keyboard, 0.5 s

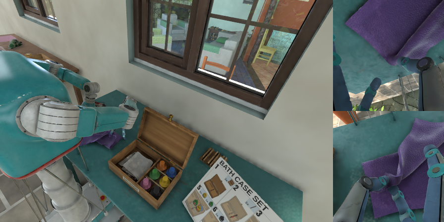R -268 758 716, -44 69 -58, -8 61 79, 0, tips 0 -7 122, 75 0 122, 0 6 122, -85 0 117. L -439 718 778, -24 94 -25, 92 14 -35, 41, tips 0 27 123, 96 0 108, 0 -27 123, -96 0 108. Base. Camera 811, 6 61 79, 100 -10 0

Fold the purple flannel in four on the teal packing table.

L> a7 f4 s28 i2 e16 l8
